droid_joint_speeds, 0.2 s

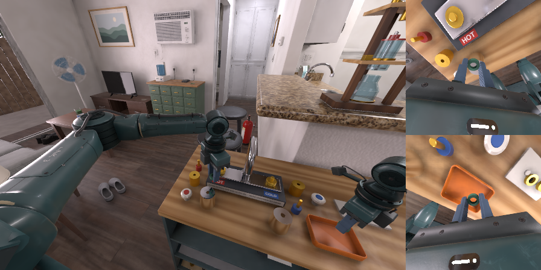R joints 85 60 -92 104 86 -84 -1, 450 -291 65, 0 2 -100, 71 -71 -1, 26. L joints 91 31 -91 96 91 -89 20, 472 107 110, 0 0 -100, -71 -71 0, 26. Torso joints 324. Base. Camera 115 28 496, 81 27 -51, 32 -95 0

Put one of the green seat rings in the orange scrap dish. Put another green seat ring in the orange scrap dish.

[-0.04, 0.10, -0.01, 0.04, -0.03, 0.04, -0.05, 1.00, -0.01, 0.02, 0.00, 0.06, -0.01, 0.01, 0.04, 1.00, 0.000, 0.000, 0.000, 0.00]
